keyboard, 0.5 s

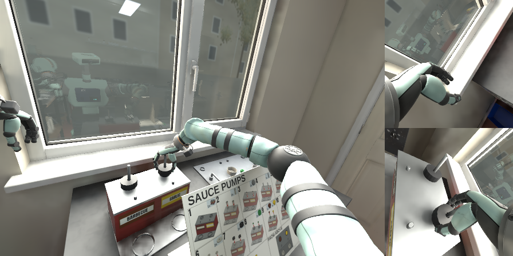R -69 361 497, -1 100 0, -98 -1 20, 47, tips 13 9 104, 20 68 105, 6 69 105. L -427 223 360, 0 100 0, 26 0 -96, 34, tips 13 -16 105, 20 -62 105, 5 -63 105. Base. Head -32 10. Camera 519, 4 34 94, 99 -11 0

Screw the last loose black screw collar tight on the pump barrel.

R> a1 f1 s1 e57 l1 x15 thumb 0 2 0 index 0 -1 0 middle -1 -2 -1
